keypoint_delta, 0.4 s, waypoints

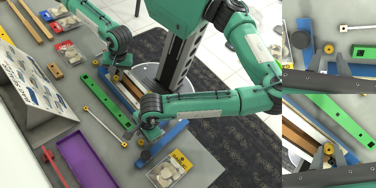R -4 757 637, 0 100 0, -100 0 -1, 24. L 112 799 388, 1 100 1, -56 -1 83, 36. Base. Camera 854, 11 80 59, 99 -13 0

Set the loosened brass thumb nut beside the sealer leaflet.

R499497500474500509528500489 L500500500 B500500500
